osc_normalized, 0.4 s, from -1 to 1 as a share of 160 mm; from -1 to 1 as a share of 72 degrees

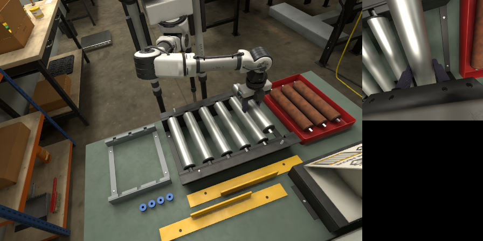R 657 180 146, 0 0 -100, -1 100 0, 47. Base. Camera 1137 -170 768, -65 8 -76, 28 95 -15

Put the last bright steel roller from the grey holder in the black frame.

[0.012, 0.335, -0.215, -0.003, 0.003, -0.002, 0.45, 0.000, 0.000, 0.000]
